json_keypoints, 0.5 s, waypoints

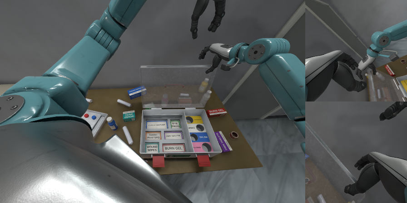R 645 130 331, 25 34 -91, 53 73 42, 66, tips 15 6 125, 21 87 126, 4 87 125. L 548 158 484, 18 -10 -98, -85 49 -21, 52, tips 15 -13 124, 21 -81 126, 4 -81 126. Base. Camera 130 47 594, 50 39 -77, 62 -79 0
{"right": {"points": [615.7, 89.4, 439.4, 622.4, 98.6, 312.4, 668.4, 161.7, 348.6], "thumb": [15.1, 6.3, 124.6], "index": [20.7, 87.4, 125.7], "middle": [4.2, 87.3, 125.4]}, "left": {"points": [526.7, 170.8, 601.8, 517.4, 175.9, 477.0, 578.8, 140.6, 491.9], "thumb": [14.8, -13.3, 124.2], "index": [21.1, -80.8, 125.5], "middle": [4.2, -80.6, 125.5]}, "base": [0.0, 0.0, 0.000]}

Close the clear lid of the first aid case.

{"right": {"points": [584.0, 61.2, 413.8, 592.9, 72.2, 287.1, 637.7, 135.0, 324.8], "thumb": [15.2, 6.4, 124.6], "index": [21.4, 86.9, 125.8], "middle": [4.1, 87.6, 125.3]}, "left": {"points": [526.7, 170.8, 601.8, 517.2, 176.0, 476.9, 579.0, 140.5, 492.0], "index": [21.0, -81.2, 125.5], "middle": [4.2, -80.9, 124.9]}, "base": [0.1, -0.2, 0.000]}
